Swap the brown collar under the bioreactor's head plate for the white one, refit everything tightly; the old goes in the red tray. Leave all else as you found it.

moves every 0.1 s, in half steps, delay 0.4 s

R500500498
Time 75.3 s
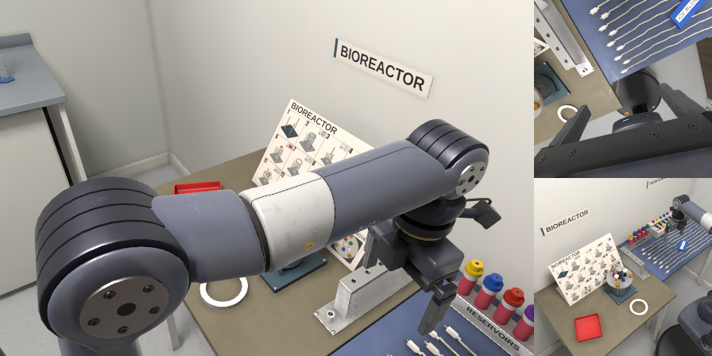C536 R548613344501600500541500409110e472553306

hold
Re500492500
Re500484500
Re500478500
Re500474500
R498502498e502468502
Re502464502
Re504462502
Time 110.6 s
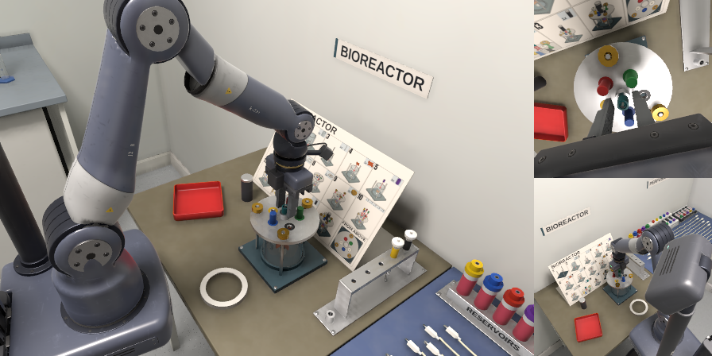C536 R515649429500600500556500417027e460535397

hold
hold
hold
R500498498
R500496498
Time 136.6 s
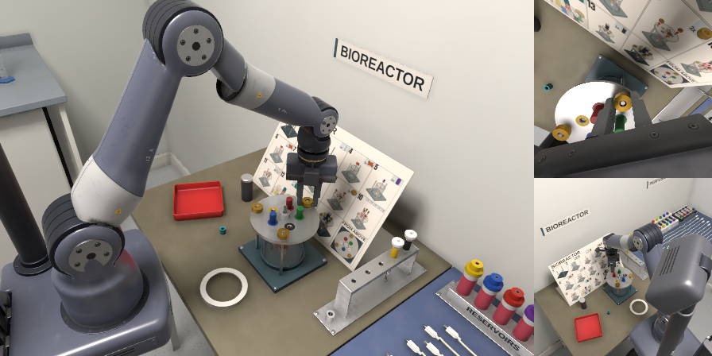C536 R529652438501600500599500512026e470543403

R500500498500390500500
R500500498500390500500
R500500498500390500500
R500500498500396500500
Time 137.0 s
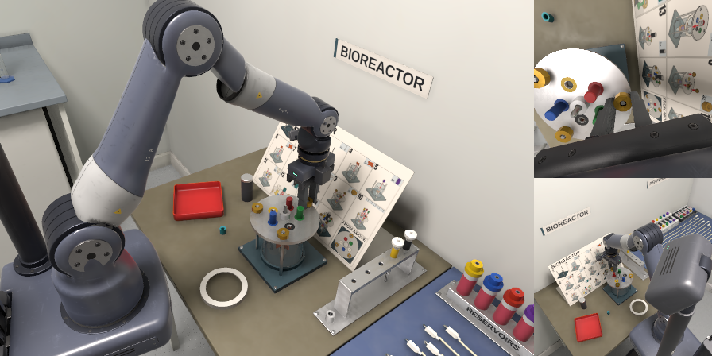C536 R529652438500600500566500575026e470543403

R500496498500436502500
R500494498
R500492498
hold
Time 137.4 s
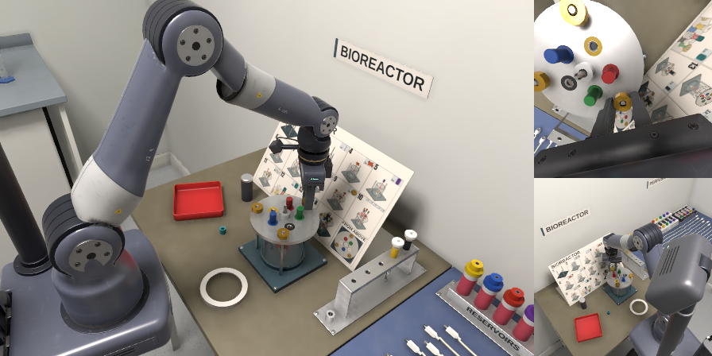C536 R529652438500600500490500600026e470543403

hold
R500496498
R500500498502500500510
R500500498500500500506
R498502498500500500500
hold
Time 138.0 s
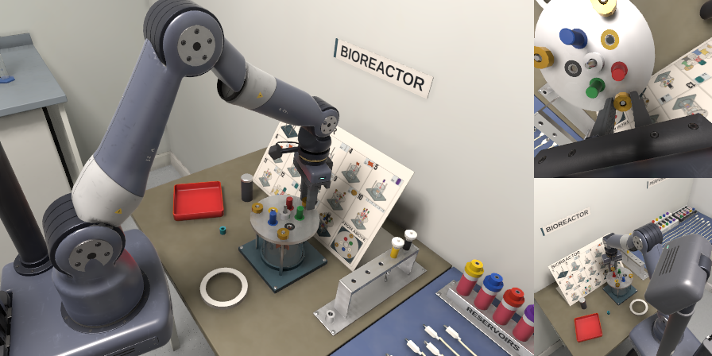C536 R529652438500600500472500596026e470543403

R498500498500508500500
R498498498500546500500
R498498498500586500500
R500500498500606500500
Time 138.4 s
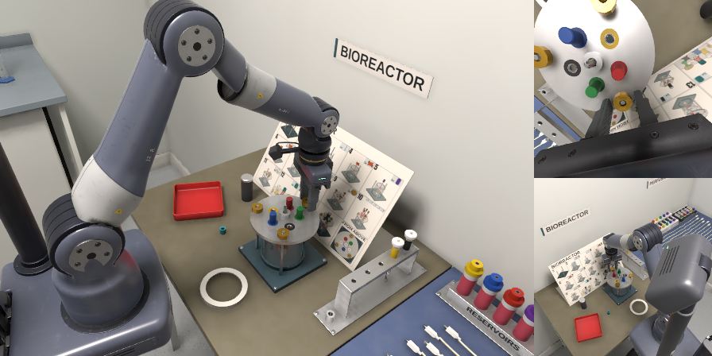C536 R529652438500600500472500596036e471543403

R500500498498610500500
R500498498498610500500
R498498498500610500500
R498498498500608500500
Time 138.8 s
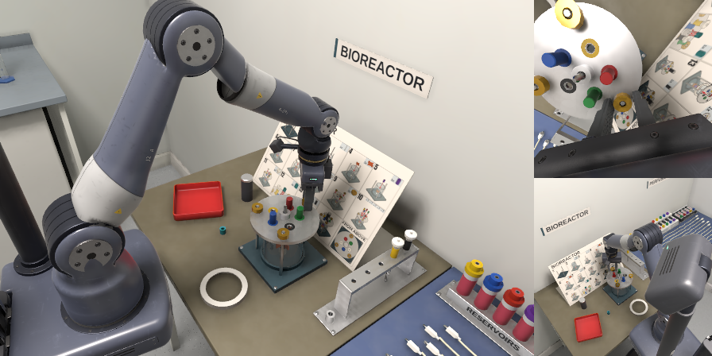C536 R529652438500600500515500599032e470543403

R498500498500610500500
R500500498498612500500
R500498498498612500500
R500498498500610498500
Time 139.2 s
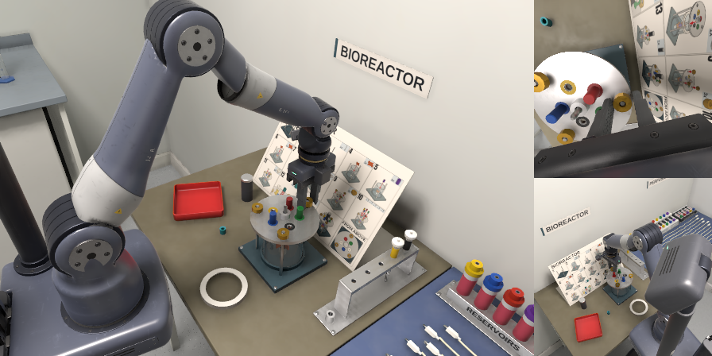C536 R529652438500600500588500548032e471543403

R498498498500610498500
R498498498500610500500
R500498498500608500500
R500500498500610500500
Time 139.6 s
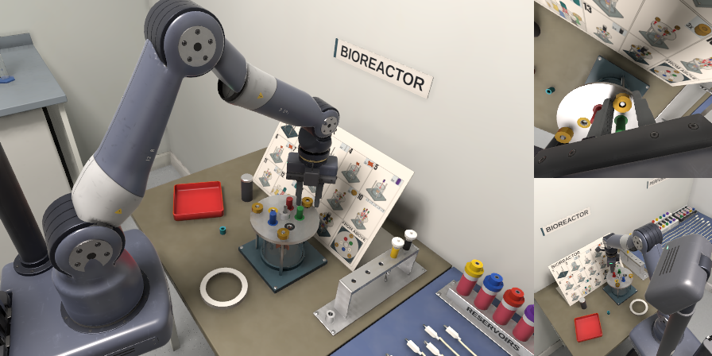C536 R529652438500600500597500477032e471543404

R500500498500612500500
R500498498500610500500
R498498498500610500500
R498498498500610500500
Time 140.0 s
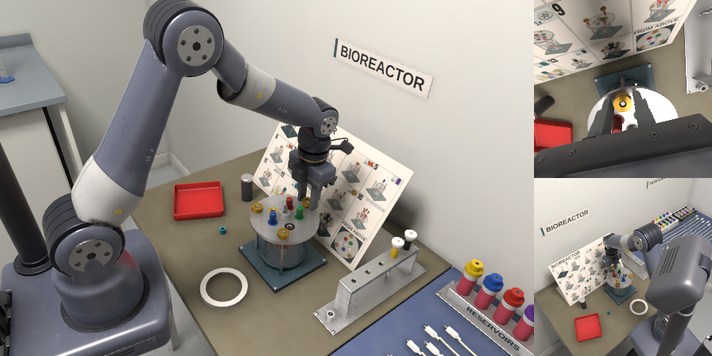C536 R529652438500600500540500408032e470543403

R498500498500610500500
R500498498500610500500
R500498498498610500500
R500498498498612500500
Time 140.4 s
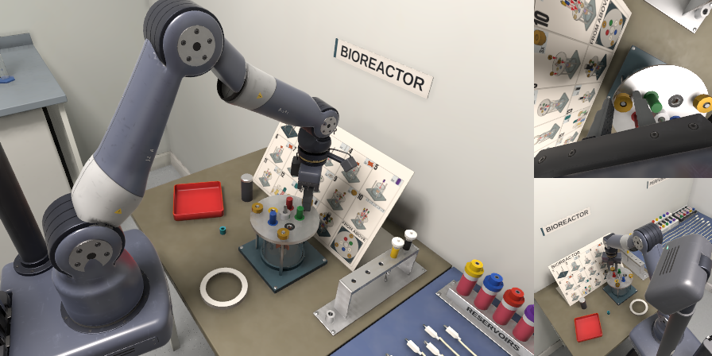C536 R529652438500600500459500409032e470543403

R498500500500610500500
R498500498500610500500
R500498498500610498500
R500498498498610498500
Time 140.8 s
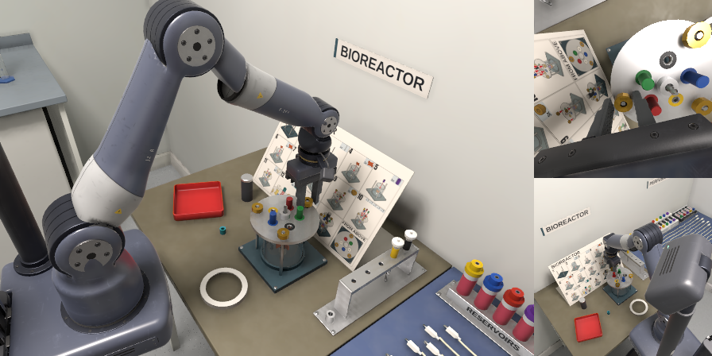C536 R529652438500600500409500459032e471543403

R498498498500602500500
R498500498500564500500
R500500498500524500500
hold
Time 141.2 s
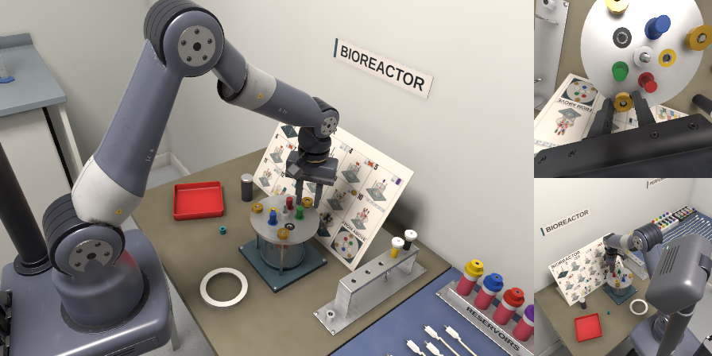C536 R529652438500600500413500549032e471543403

R500498498500498500468
R498498498500498500500
hold
hold
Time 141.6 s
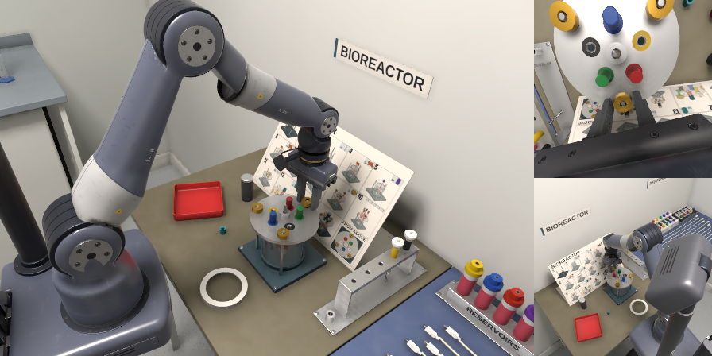C536 R529652438500600500430500572032e471543403

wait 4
R498498498
hold
hold
R498498498500454500500
R498498498500408500500
R498498498502392500500
R498498496502390500500
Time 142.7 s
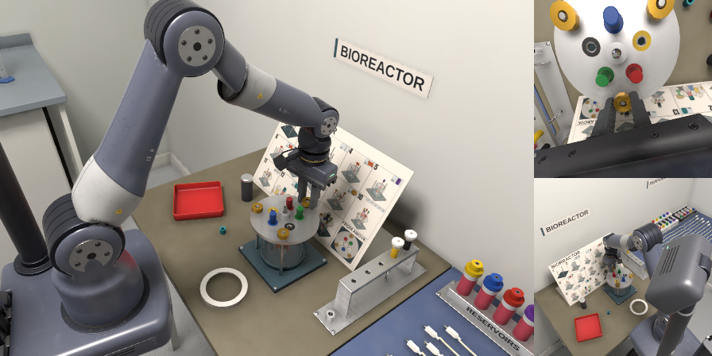C536 R529652438500600500430500571025e471543403

R498498496502390500500
R498498496500390500500
R498498498500390500500
R498498498502390500500
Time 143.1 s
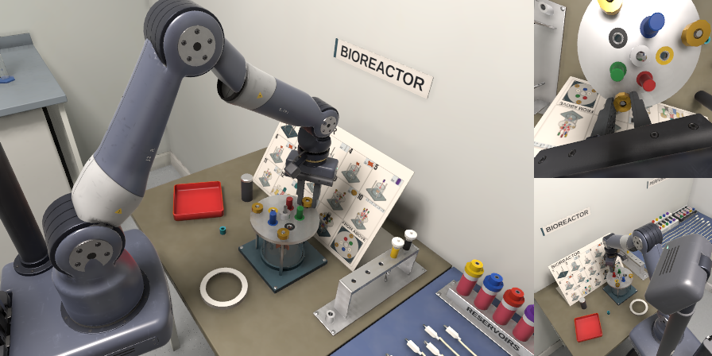C536 R529652438500600500403500525025e470543403

R500498498502390502500
R500498498500390502500
R500498498502390500500
R500498498502390500500
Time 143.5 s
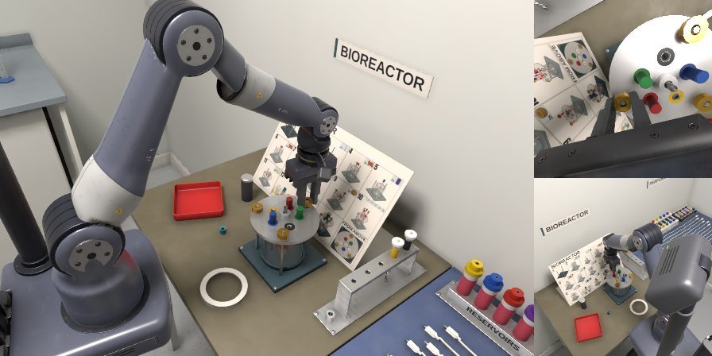C536 R529652438500600500416500445025e470543403

R500498498502390500500
R500498498502390500500
R500498498502392502500
R500498498502390502500
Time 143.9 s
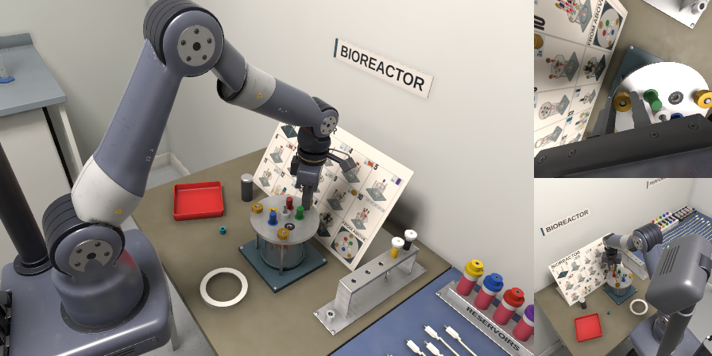C536 R529652438500600500493500400025e470543403

R498498500502392502500
R498498500502392502500
R498498500502390502500
R498498500500388502500
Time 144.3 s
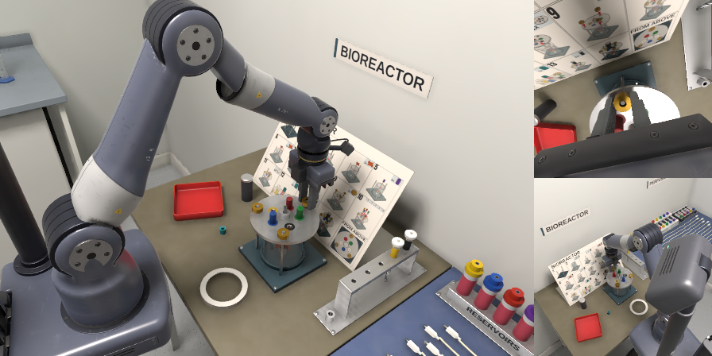C536 R529652438500600500562499421025e470543403

R498500498500388502500
R498500498500392502500
R498500498500390502500
R498500498500390502500
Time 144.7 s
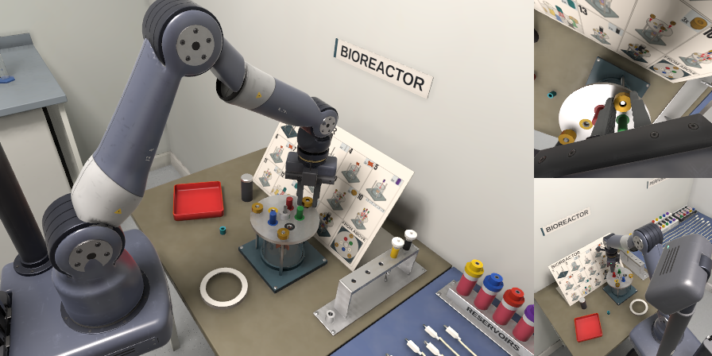C536 R529652438501600500600499491025e470543403

R498500498500390502500
R498500498500388502500
R498500498500390502500
R498498498500396502500
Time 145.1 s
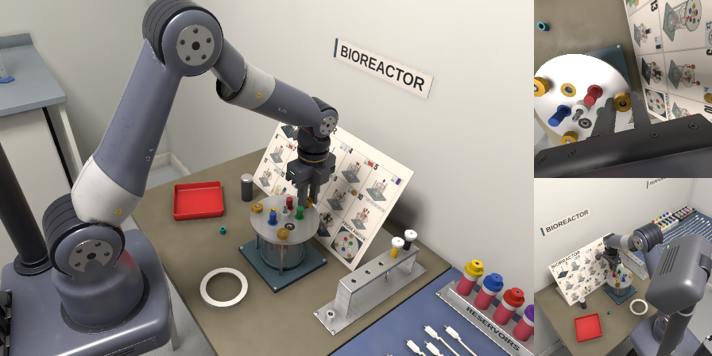C536 R529652438501600500574499567025e470543403

R498496498500436500500
R498492498500478500500
hold
hold
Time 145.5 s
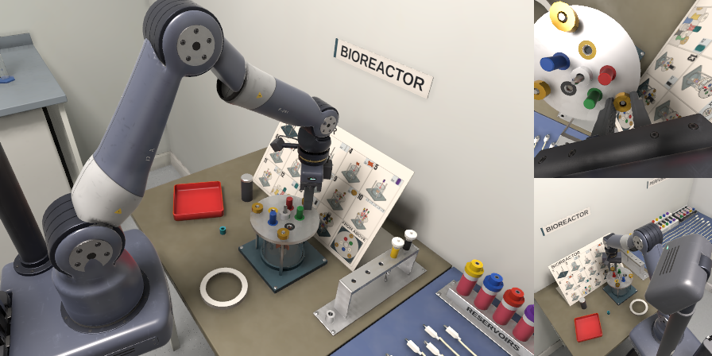C536 R529652438500600500490500600025e470543403

R498496498
R498498498500500500510
R498500498500500500508
hold
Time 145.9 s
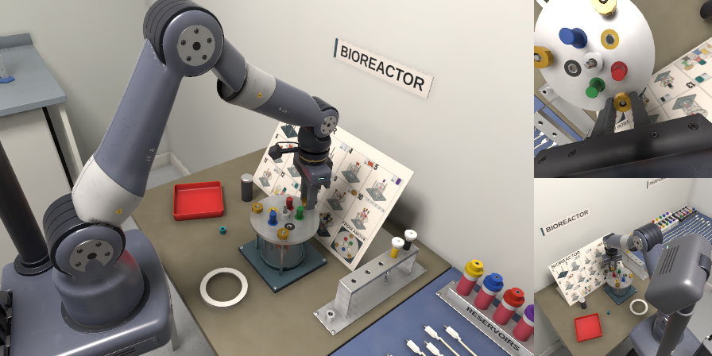C536 R529652438500600500472500596025e470543403

hold
R498498498500508500500
R498498498500546500500
R500498498500586500500
R500500498500606500500
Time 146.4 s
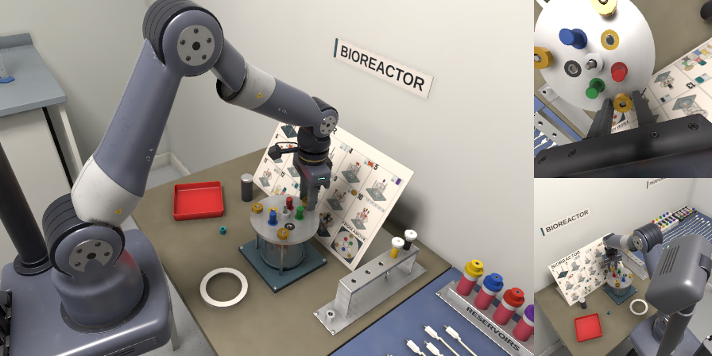C536 R529652438500600500472500596033e470543403

R500500498500612500500
R498498498500612500500
R500498498500610500500
R500498498500610500500
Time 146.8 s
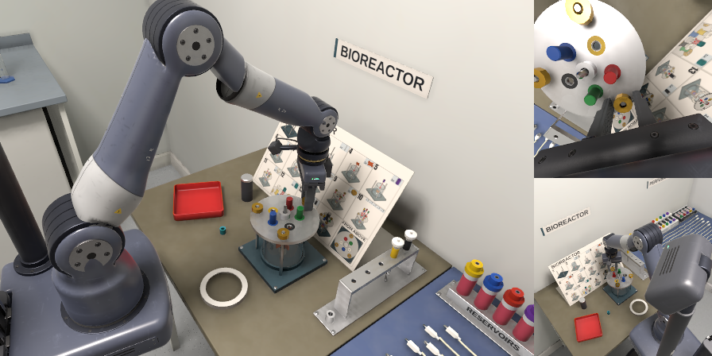C536 R529652438500600500514500599033e470543403

R500500498498610500500
R498498498498612500500
R498498498500610500500
R498498498500612500500
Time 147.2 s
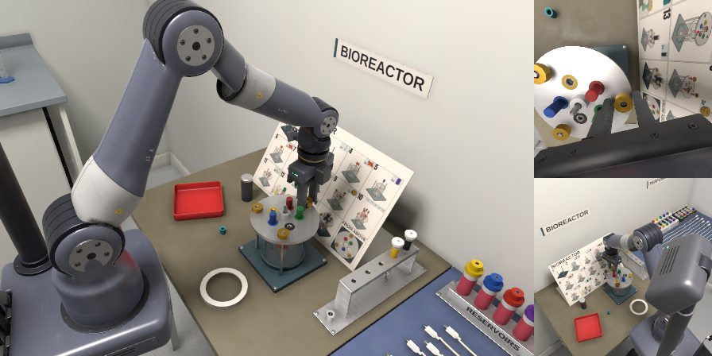C536 R529652438500600500577500564033e470543403

R500500498500610500500
R500500498498608500500
R500498498498610500500
R498498498500612498500
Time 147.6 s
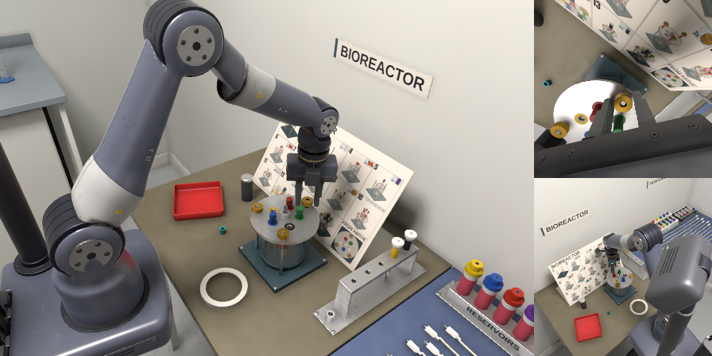C536 R529652438500600500597500477033e470543403

R498498498500610498500
R498498498500610500500
R500500498500610500500
R500500498500610500500
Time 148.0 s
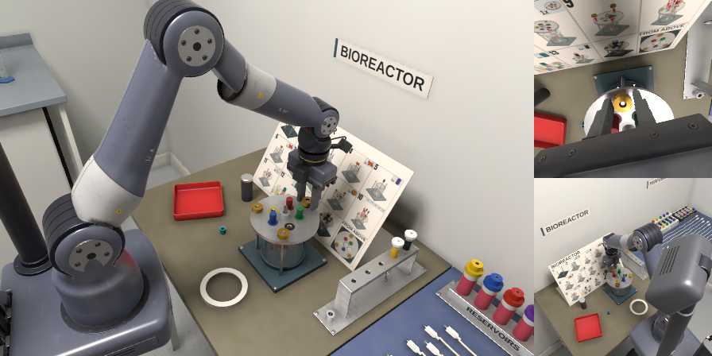C536 R529652438500600500558500418033e471543403

R500498498500610500500
R500498498500610500500
R500498498500612500500
R498498498500612500500
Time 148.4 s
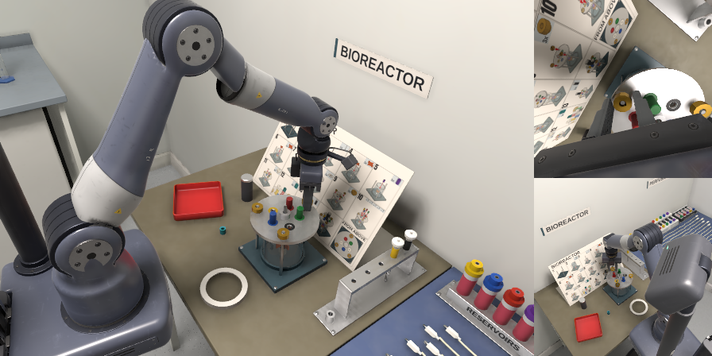C536 R529652438500600500469500405033e470543403

R498498498498612500500
R498500498498608500500
R500500500500610498500
R500498498500612498500
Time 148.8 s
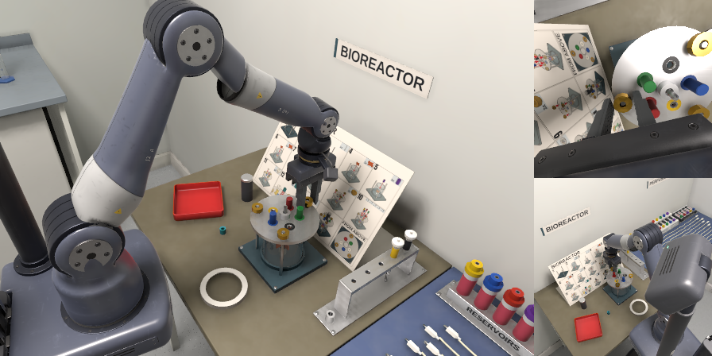C536 R529652438500600500409500459033e470543403

R500498498500602500500
R498498498500564500500
hold
hold
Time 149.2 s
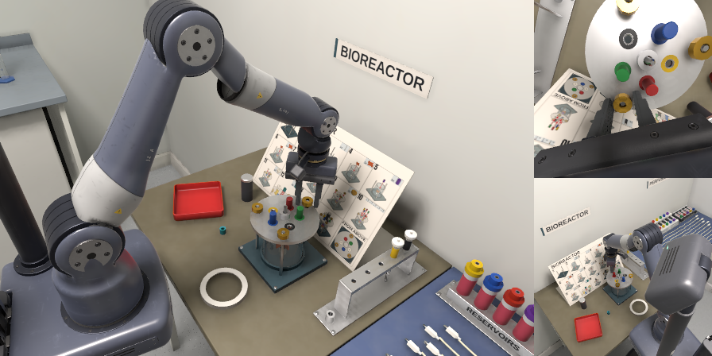C536 R529652438500600500408500540033e470543403

R500500498500500500468
hold
hold
hold
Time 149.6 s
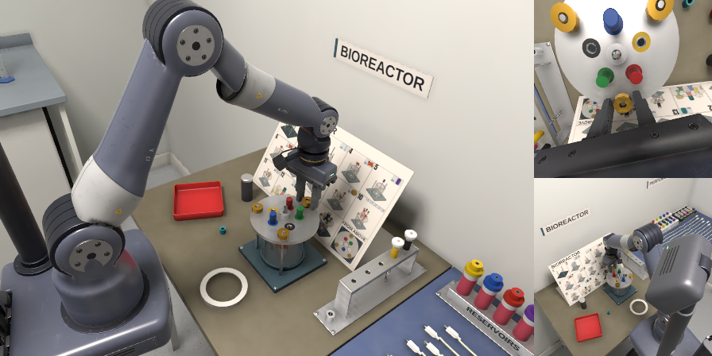C536 R528652438500600500430500572033e470543403

hold
hold
R500498498500454500500
R500498498500408500500
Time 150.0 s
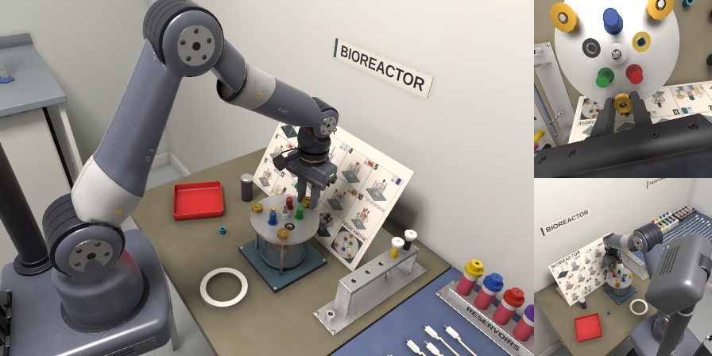C536 R529652438500600500430500572026e470543403

R498498500502390500500
R498498500502390500500
R498498500500390500500
R498498500500390502500
R498498498502390502500
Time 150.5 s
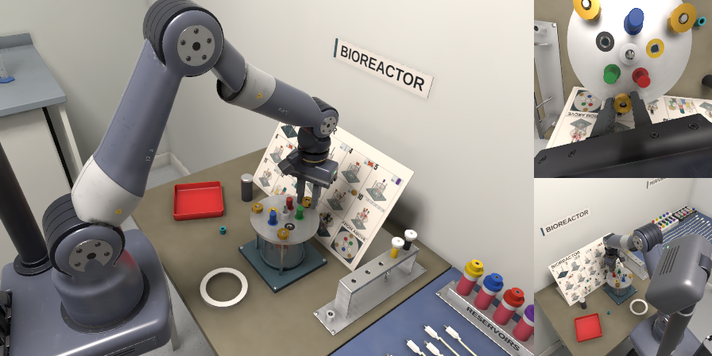C536 R529652438500600500410500544026e470543403

R498500498502390502500
R498500498502390500500
R498498498500390500500
R498498498500390500500
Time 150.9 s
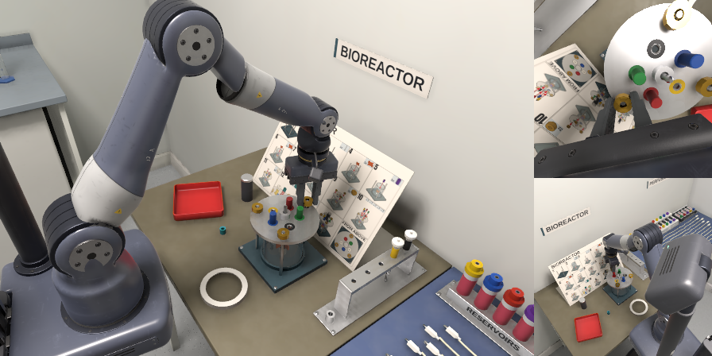C536 R529652438500600499411500455026e470543403

R498500498500390502500
R498500498500388502500
R498498498500398500500
R498494498500436500500
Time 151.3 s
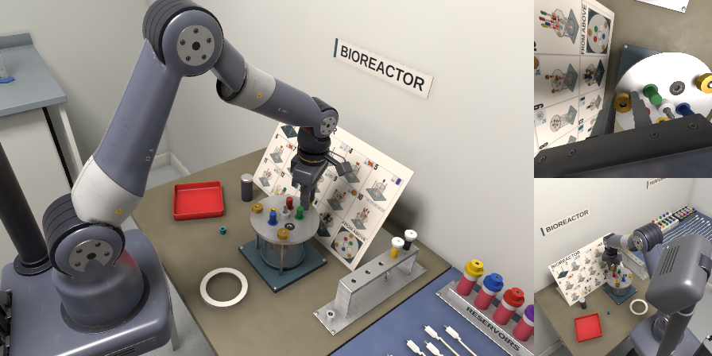C536 R529652438501600500472500404026e470543403

R498492498500476500500
R498492498
hold
hold
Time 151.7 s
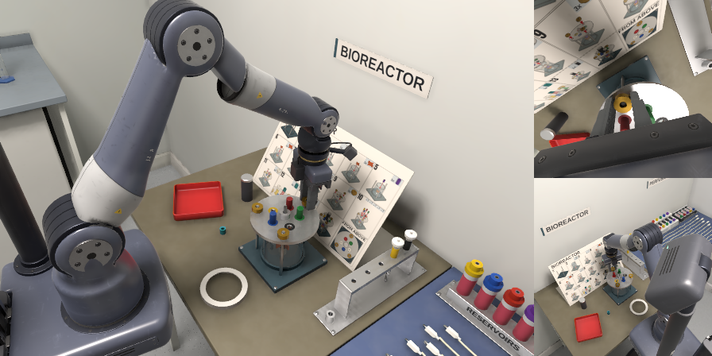C536 R529652438500600500541500409026e470543403

hold
R498478498
R493462505
R466472540500498500500
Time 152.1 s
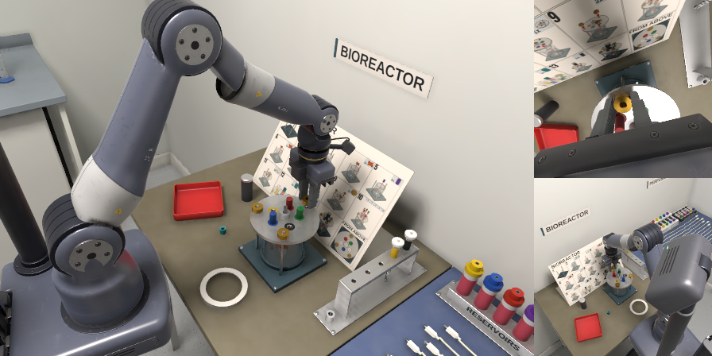C536 R529651438500600500551499414026e470543403

R438494577500496500500
R428514591500496500500
R433528584
R440546573502498502500
R445560569502496500500
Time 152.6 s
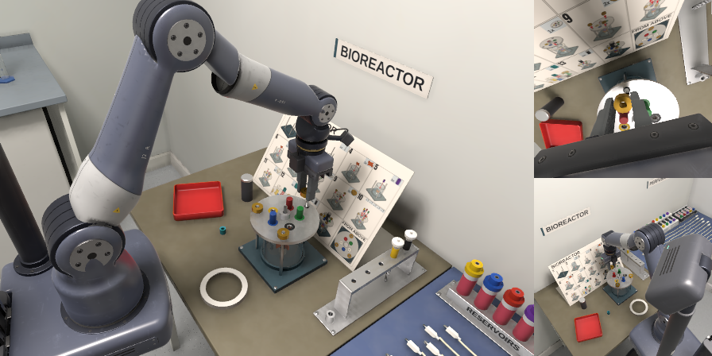C536 R526646442500600500551500414026e467541403

R454574556
R463586545500498500500
R475596529500496502500
R486600516
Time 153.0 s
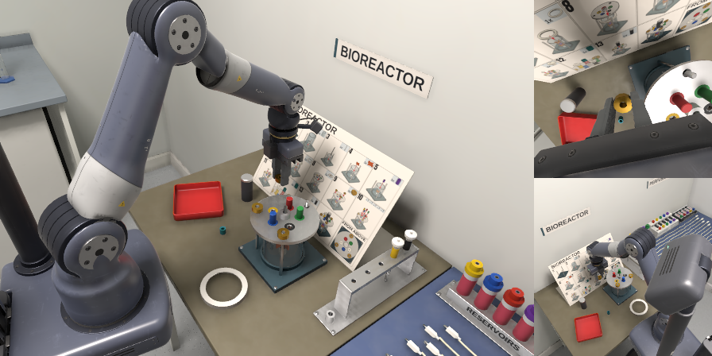C536 R510654463500600500553500415026e463545417

R494592505502498500500
R498574498
R498548496
R500524498
